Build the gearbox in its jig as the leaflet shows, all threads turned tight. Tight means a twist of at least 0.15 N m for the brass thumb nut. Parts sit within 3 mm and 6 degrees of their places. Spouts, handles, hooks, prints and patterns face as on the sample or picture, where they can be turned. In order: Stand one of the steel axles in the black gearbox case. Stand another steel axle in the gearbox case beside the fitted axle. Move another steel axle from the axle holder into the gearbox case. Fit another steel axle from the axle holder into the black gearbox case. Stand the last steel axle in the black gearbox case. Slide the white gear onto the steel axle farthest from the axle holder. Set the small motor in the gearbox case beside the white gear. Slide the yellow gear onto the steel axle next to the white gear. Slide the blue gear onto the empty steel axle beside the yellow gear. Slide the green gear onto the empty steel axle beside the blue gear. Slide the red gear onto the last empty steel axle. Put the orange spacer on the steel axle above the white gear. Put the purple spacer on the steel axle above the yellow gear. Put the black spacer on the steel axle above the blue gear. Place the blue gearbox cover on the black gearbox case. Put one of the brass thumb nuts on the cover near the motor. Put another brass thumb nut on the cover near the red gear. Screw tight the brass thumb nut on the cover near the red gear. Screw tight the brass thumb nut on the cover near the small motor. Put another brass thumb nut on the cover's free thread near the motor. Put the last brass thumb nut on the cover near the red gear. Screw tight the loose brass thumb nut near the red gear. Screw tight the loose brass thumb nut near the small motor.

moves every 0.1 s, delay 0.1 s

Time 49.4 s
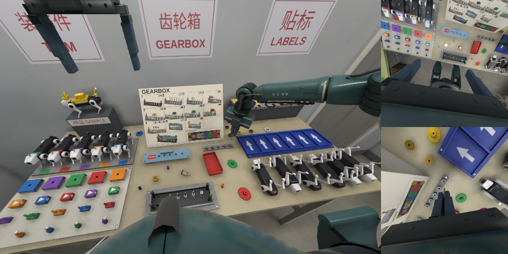C542 R548604355500600502582501442004e599524303 L457523316500600499599500514110e406481262 E492542

R471474456499495500500
R466483450499495500500
R464490447499494500500e493487500
R463496446499494501500e487487504
R463502446500495501500
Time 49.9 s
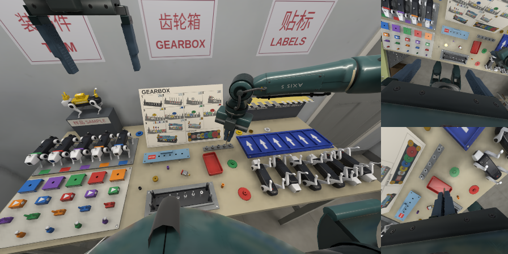C542 R533593332501600501587500450004e598517302 L457523316500600499599500514110e406481262 E492542

R463506447500495501500
R464514449499495500500
R467521452499495500500
R475528463499496501500e464506517
R483533475499497501500
